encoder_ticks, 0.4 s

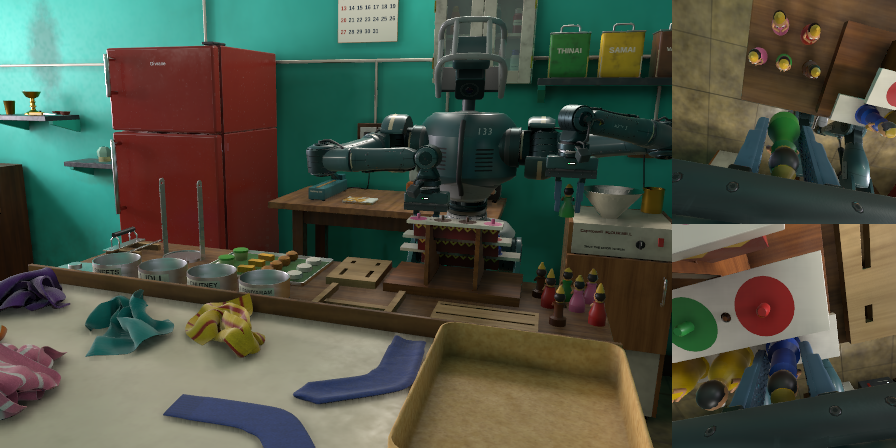R joints 84 27 -85 115 -94 94 -92, 365 -49 109, 1 1 -100, 0 -100 -1, 34. L joints 109 70 -92 122 104 -100 53, 361 287 213, 0 0 -100, 0 -100 0, 34. Torso joints 328. Base. Camera 1822 228 475, -92 -33 -22, -34 94 1
3007,2351,1080,3360,978,3114,1003,34,3291,2839,1001,3434,3236,911,2654,34,328,0,0,2048

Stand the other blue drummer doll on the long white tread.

3002,2350,1075,3359,971,3110,1003,1,3291,2839,1001,3434,3236,910,2654,1,328,0,0,2048
